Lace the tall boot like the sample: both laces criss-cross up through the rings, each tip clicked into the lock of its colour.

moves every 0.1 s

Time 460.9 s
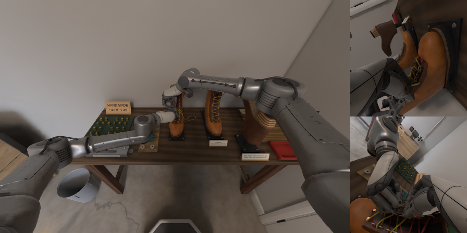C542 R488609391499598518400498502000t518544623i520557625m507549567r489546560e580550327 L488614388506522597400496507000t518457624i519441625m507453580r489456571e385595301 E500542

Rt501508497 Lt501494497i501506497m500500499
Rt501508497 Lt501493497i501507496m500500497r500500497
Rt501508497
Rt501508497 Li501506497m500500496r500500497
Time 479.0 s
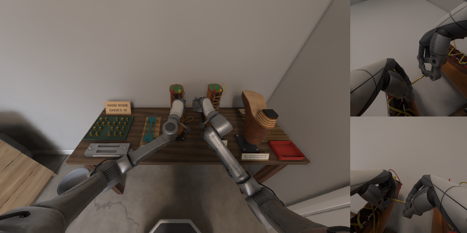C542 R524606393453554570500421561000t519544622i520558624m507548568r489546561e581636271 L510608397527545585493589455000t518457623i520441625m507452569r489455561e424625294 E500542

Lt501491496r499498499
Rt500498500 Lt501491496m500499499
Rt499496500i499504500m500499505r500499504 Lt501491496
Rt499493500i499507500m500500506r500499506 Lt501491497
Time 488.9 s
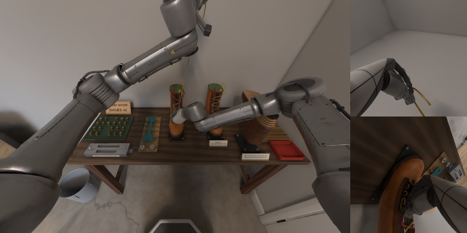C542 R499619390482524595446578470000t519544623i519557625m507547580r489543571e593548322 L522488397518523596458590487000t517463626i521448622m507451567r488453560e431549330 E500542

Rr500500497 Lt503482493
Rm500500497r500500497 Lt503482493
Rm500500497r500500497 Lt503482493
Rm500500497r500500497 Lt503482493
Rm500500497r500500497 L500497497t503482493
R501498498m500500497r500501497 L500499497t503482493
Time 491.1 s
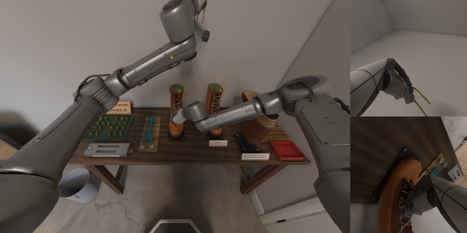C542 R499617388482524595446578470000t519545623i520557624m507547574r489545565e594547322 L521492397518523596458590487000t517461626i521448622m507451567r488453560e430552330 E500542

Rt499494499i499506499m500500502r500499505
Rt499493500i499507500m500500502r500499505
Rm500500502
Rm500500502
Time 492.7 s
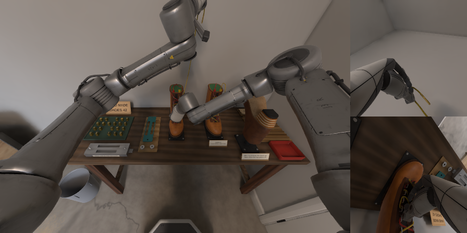C542 R498619391488539591461583460001t518538623i519564624m507547580r489543571e578529326 L521492397518523596458590487000t517461626i521448622m507451567r488453560e430552330 E500542

hold
Rt500502500i500499500
Rt501505500i500496500
Rt501506500i501495500
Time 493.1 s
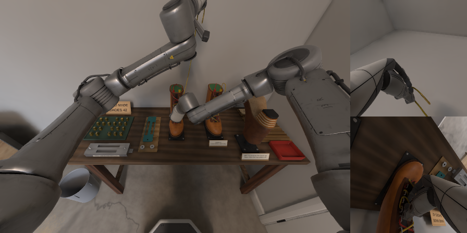C542 R498619391488539591461583460000t518541623i519563624m507547580r489543571e578529326 L521492397518523596458590487000t517461626i521448622m507451567r488453560e430552330 E500542

Rt501506500i501495500
Rt501506500i501494500
Rt501506499i500494499
Rt501506499i500494498
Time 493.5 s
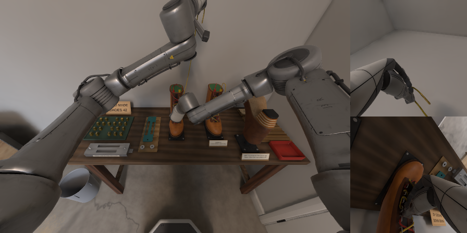C542 R498619391489539591461583460000t518544624i519560625m507547580r489543571e578529326 L521492397518523596458590487000t517461626i521448622m507451567r488453560e430552330 E500542

Rt501506498
Rt501509496i501492496m500500497r500500497
Rt501509496i502491495
Rt501509496m500500496r500500497
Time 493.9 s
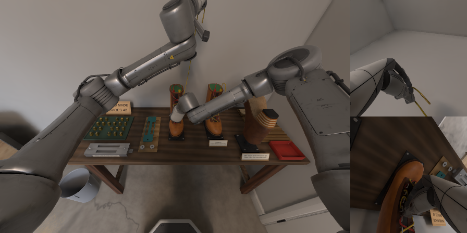C542 R498619391489539591461583460000t519545623i519559624m507547577r489543569e578529326 L521492397518523596458590487000t517461626i521448622m507451567r488453560e430552330 E500542

Rm500500497r500500497
Rt501508497m500500497r500500497
R500498498t501508497m500500497r500500497
R500497497t501508497m500500497r500501497
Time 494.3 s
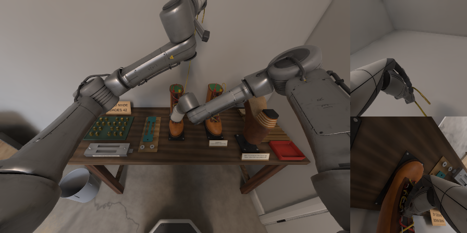C542 R498619391489539591461583460000t519545623i520559624m507547574r489544566e578529326 L521492397518523596458590487000t517461626i521448622m507451567r488453560e430552330 E500542

R500496496t501508497m500500497r500501497
R499495495t501508497m500500497r500501497
R499494494t501508497m500500497r500501497
R499494494t501508497m500500497 L499499498
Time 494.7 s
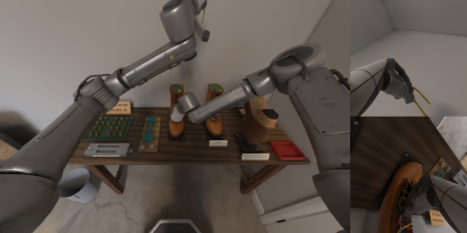C542 R499618389489539591461583460000t519546623i519559625m507547570r489545562e579528325 L521492397518523596458590487000t517461626i521448622m507451567r488453560e430552330 E500542

R499495495t501508497m500501498r500501498
Rt501508497m500501498r500502499
hold
Rt501507497m500501499
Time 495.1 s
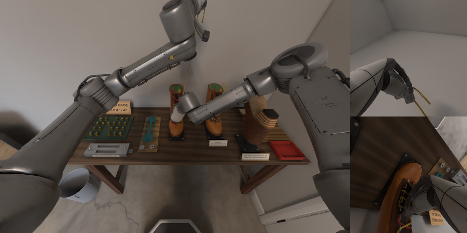C542 R499617388489539591461583460000t519546623i519560625m507548568r489547560e579528325 L521492397518523596458590487000t517461626i521448622m507451567r488453560e430552330 E500542

hold
hold
hold
hold
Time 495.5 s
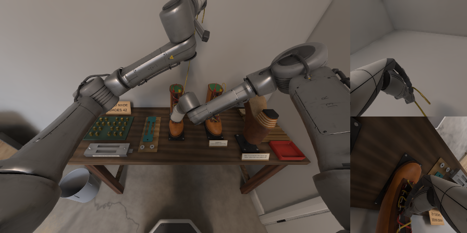C542 R498617388488539592461583460000t519546623i519560625m507549567r489547560e579528325 L521492397518523596458590487000t517461626i521448622m507451567r488453560e430552330 E500542

Rt501507497
R500500498t501507497 L499500499
R502500496t501507497 L499503499
R504499493502500500500t501507497 L498506498
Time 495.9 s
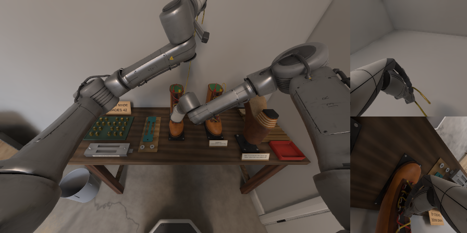C542 R499617388488539592461583460000t519546623i519559625m507549567r489547560e579528325 L521492397518523596458590487000t517461626i521448622m507451567r488453560e430552330 E500542

R506498492503500500500 L498507498
R507496492504500500500 L499506498
R507493494505500500500 L499505498
R506492495506500500500 L499504499
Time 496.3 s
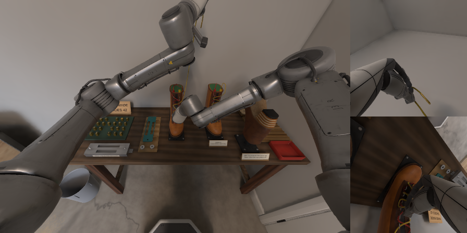C542 R501615386488533594461585465000t519546623i519559625m507549567r489547560e584530324 L521496397518523596458590487000t517461626i521448622m507451567r488453560e429555330 E500542

R506493497506500500500 L499503499
R504495497504500500500t501508497
R502497497502500500500t501508497
Rt501508497
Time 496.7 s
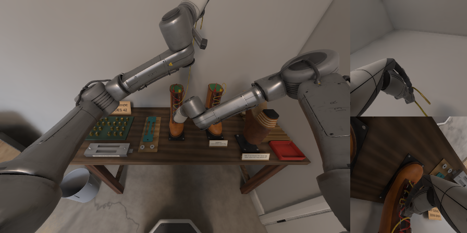C542 R503613385488528595461587470000t519546623i519560625m507549567r489547560e587531323 L521497397518523596458590487000t517461626i521448622m507451567r488453560e429556330 E500542

hold
Rt501508496
Rt501508496
Rt501508496
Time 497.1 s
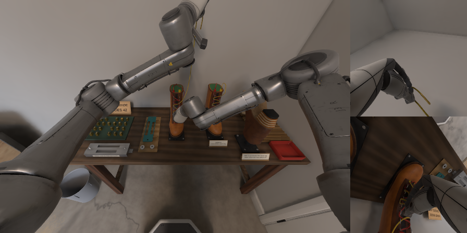C542 R503613385488527595461587470000t519546623i519560625m507549567r489547560e587531323 L521497397518523596458590487000t517461626i521448622m507451567r488453560e429556330 E500542

Rt501508497
hold
hold
Rt501508496
